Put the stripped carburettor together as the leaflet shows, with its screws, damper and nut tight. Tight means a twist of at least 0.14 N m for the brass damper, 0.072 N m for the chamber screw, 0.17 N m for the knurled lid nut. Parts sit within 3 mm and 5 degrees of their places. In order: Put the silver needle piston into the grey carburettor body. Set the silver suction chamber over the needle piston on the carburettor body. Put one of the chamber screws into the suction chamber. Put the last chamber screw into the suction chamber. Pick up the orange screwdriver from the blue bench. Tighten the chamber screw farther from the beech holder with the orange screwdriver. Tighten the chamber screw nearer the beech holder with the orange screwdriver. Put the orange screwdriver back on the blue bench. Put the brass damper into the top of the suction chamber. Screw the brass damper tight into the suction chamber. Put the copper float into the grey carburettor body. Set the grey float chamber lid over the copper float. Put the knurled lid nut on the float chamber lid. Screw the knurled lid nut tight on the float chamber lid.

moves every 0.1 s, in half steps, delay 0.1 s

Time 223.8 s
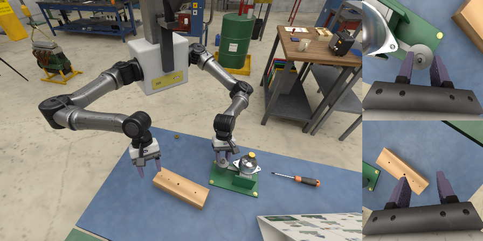C544 R471639327515591461406500465051e386602369 L545670360501592461400499495034e584639448

L427508578516482507500
L422512581516480507500
L424514580517480506500
L425512579516480504500
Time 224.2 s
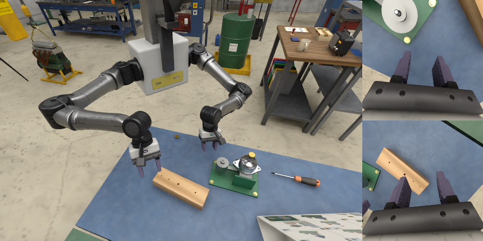C544 R471639327515591461406500465051e386602369 L530671376501596471402495482043e583642449

L424512580516480504500
L422512581516480504500e483502487
L423514583516480504500e488478479
L426512581516480504500e485470474
